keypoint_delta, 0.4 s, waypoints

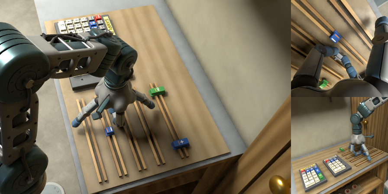R -7 829 512, 0 100 0, -33 0 94, 14, tips 0 -15 157, 113 0 147, 0 18 157, -113 0 147. Camera 865, 8 82 57, 100 -10 0

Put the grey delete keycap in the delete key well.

R507496502495499513505499487t500502499i500500500m500497499r500500500
